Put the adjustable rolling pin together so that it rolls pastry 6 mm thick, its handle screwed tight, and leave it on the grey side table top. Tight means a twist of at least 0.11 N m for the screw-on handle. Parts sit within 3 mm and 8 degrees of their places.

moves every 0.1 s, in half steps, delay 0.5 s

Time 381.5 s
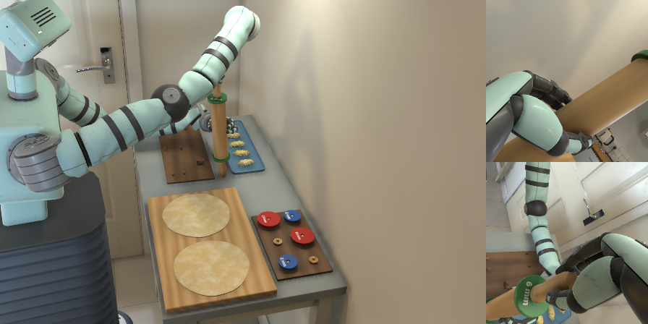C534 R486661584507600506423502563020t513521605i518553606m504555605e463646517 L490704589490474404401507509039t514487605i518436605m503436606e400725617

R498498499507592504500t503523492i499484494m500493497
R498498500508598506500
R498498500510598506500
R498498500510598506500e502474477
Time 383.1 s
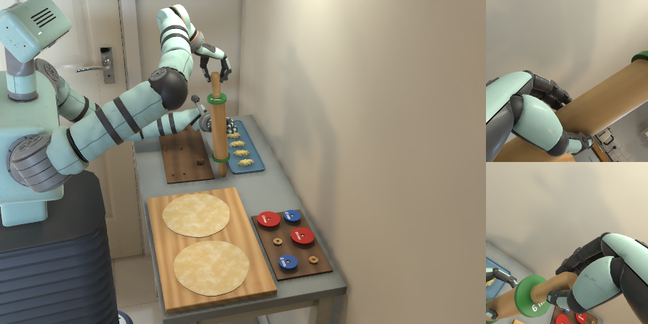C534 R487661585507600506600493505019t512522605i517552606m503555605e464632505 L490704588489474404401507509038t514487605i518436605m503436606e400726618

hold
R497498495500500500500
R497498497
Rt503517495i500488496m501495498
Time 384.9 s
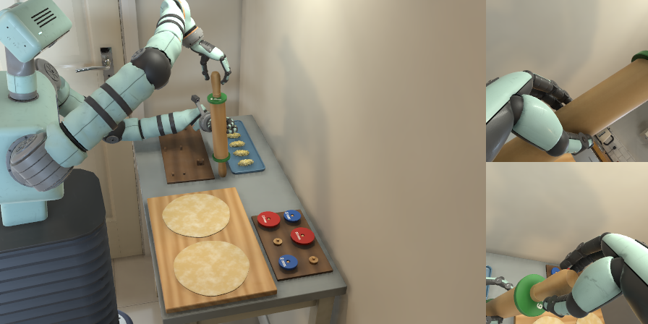C534 R487661585508600506593495464039t512514605i518566605m503564605e454625516 L490704589490474404401507509038t515487605i518436605m503436606e400725618

R499498496495420497500
R499500496495406497500
R499498496495400495500
R497498497492400494500
R497498497492400494500
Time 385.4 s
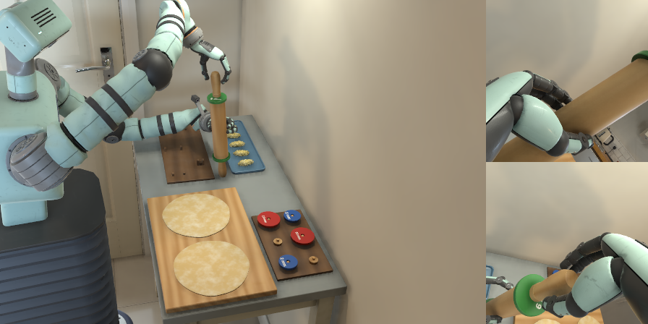C534 R487661585508600505596494473038t513514605i518565605m503564605e456626514 L490704589490474404401507509038t514487605i518436605m503436606e400725618

R498500499495400495500
R498500499495402495500e517568494
R498500499493400496500
R500500498493400496500
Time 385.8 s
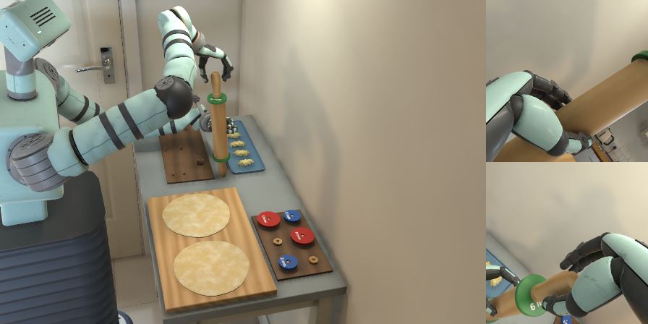C534 R487661585507600506592491539038t513514605i518565605m503564605e468637500 L490704589490474404401507509038t514487605i518436605m503436606e400725617

R500498498493400496500
R497498497493400496500
R498498499492402494500
R498498499494414493500
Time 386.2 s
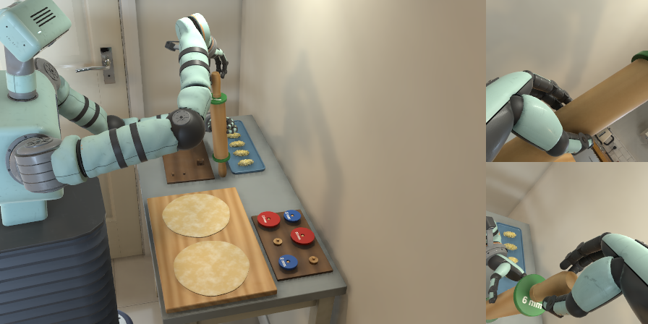C534 R486661585508600506539492592038t513514605i518565605m503564605e474651494 L490704589490474404401507509038t514487605i518436605m503436606e400725618

R498498499495430495500
R497498497497458497500
hold
hold
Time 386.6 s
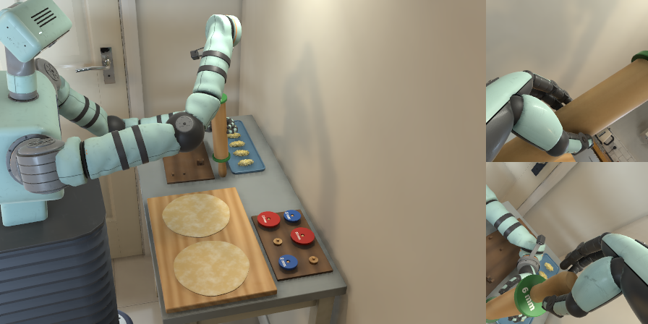C534 R486661584507600506465497594038t513514605i518565605m503564605e472655503 L490704589490474404401507509038t514487605i518436605m503436606e400725618

hold
hold
hold
hold
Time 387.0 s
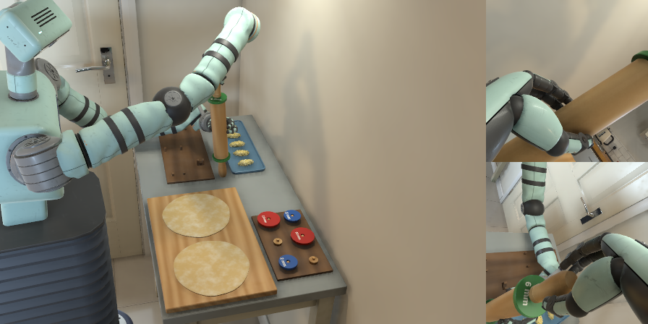C534 R486661584506600507423500564038t513514605i518565605m503564605e464647516 L490704589490474404401507509038t514487605i518436605m503436606e400725618

hold
hold
Rt500504500i500496500m500496500
Rt500505500i500495500m500495500
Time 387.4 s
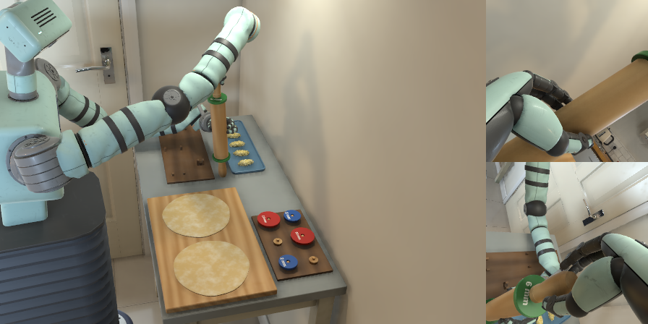C534 R486661584507600506423501563038t513514605i518565605m503564605e464647516 L490704589490474404401507509038t514487605i518436605m503436606e400725618

Rt500506500i500495500m500495500
Rt500505500i500495500m500495500
Rt500505500i500495500m500495500
Rt500505500i500495500m500495500
Rt500501500i500495500m500495500
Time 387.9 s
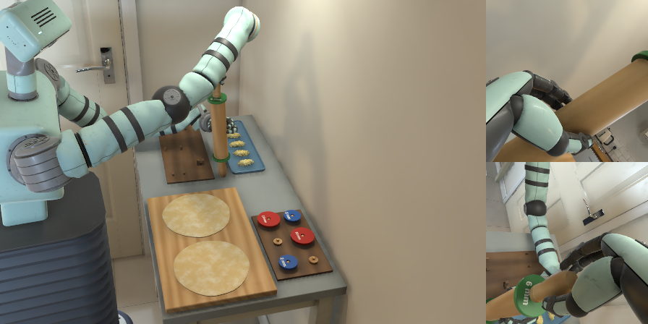C534 R486661584507600506423502564037t513515605i518564605m503563605e464647516 L490704589490474404401507509038t514487605i518436605m503436606e400725618

Rt500503499i500499499m500499499
Rt501512496i500494498m501497498
Rt502521494i500490497m501495498
Rt502523492i499487496m501493497
